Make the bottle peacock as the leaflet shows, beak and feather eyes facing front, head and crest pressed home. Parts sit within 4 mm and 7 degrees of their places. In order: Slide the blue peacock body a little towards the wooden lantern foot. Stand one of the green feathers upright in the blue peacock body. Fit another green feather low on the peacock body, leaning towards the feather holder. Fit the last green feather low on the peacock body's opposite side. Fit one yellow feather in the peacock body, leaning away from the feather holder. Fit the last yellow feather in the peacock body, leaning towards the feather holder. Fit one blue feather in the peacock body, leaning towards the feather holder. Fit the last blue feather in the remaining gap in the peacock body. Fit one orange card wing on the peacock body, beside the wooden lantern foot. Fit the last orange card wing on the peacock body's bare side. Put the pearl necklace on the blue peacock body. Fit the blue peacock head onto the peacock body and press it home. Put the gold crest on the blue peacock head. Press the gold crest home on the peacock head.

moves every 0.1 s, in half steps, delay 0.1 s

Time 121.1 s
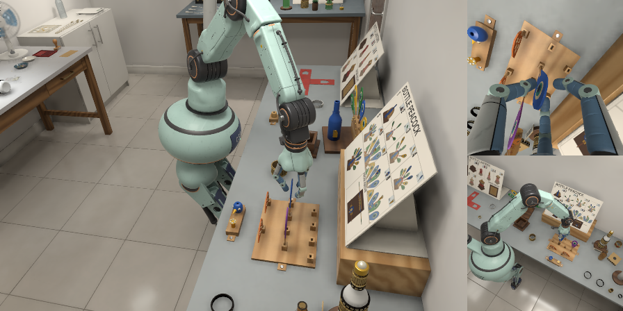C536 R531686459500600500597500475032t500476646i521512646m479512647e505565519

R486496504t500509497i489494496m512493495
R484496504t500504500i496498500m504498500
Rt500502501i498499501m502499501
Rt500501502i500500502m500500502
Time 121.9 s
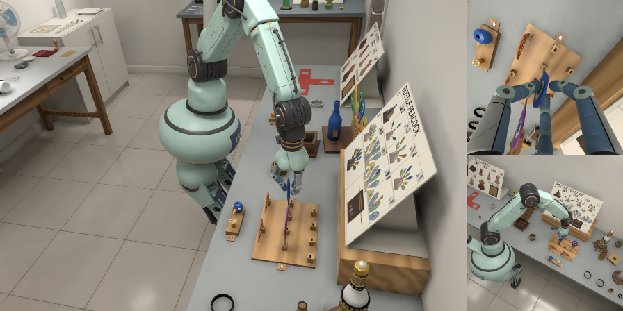C536 R529685460500600500597500475014t500484647i513508646m488507646e503564520

Rt500505500i496498500m504498500
Rt500505500i496497500m504498500
Rt500501500i496497500m504497500
Ri495497500m500499500
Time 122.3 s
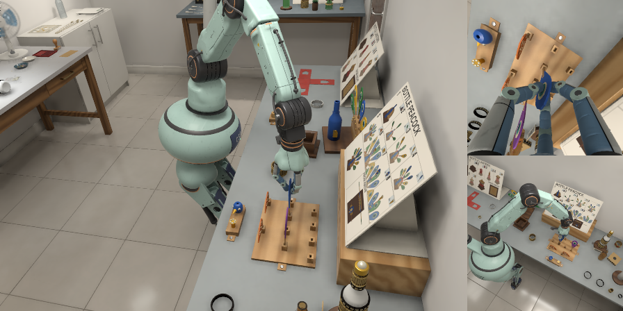C536 R529685460500600500597500475006t500489647i510506647m491506647e503564520

Ri495496499
Rt500508497i494496496m507495496
Rt500516492i486491489m518490488
Rt500523486i478486481m526485480
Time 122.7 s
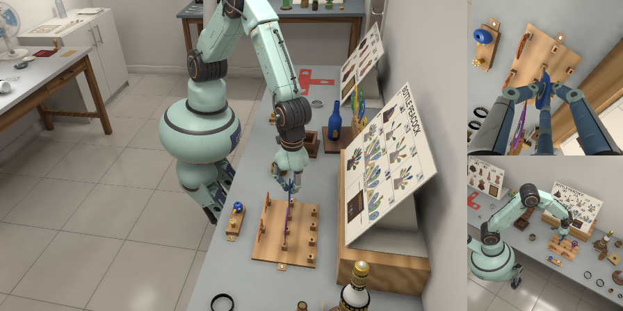C536 R529685460500600500597500475002t500489647i506504647m493505647e503564520

Rt500522486i477485480m525485479
R500494500t500521487i476485480m524485480
R500480500
R498462500
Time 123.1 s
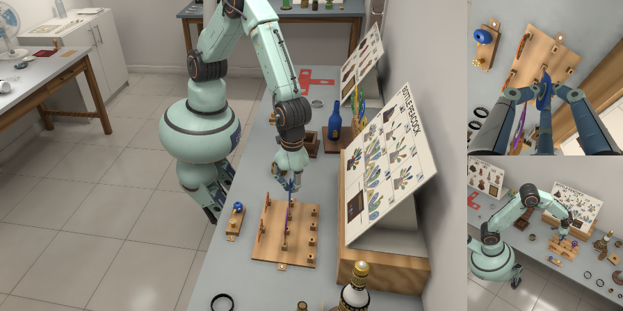C536 R529684460500600500597500475000t500491646i505504646m495504646e503563521

R498446500
R504440504
R512444512
R523452529498500502500
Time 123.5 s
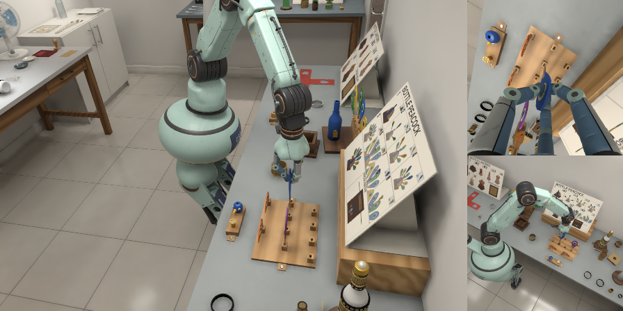C536 R529673460500600499597500475000t500491646i505504646m495504646e501558526

R539460547496498502500
R552466566492498502500
R560474576492498502500
R563480582492498502500
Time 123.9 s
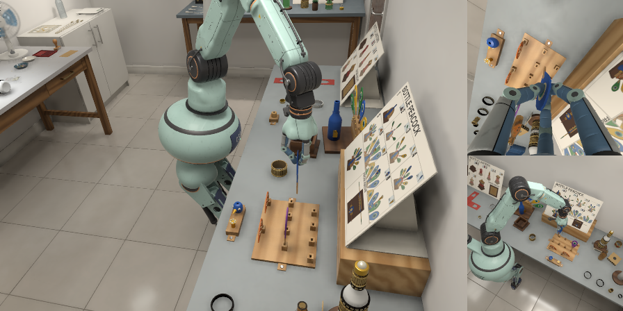C536 R537665469499600496597500476000t500491646i505504646m495504646e501554535

R563484584492498502500
R561486586492498502500
R559488586494498500500
R561490588494498500500
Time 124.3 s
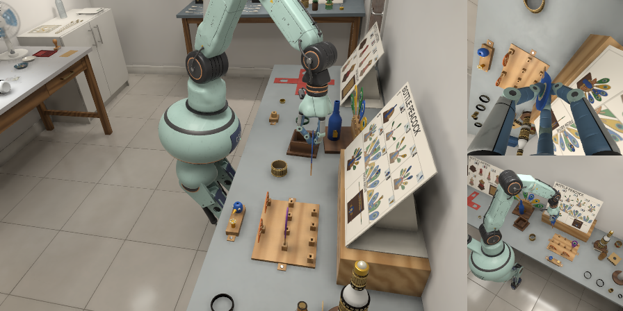C536 R552661490497599488597500478000t500491646i505504646m495504646e503549549

R559492588494498502500
R559494588494498502500
R559494590496498500500
R557494590496498500500
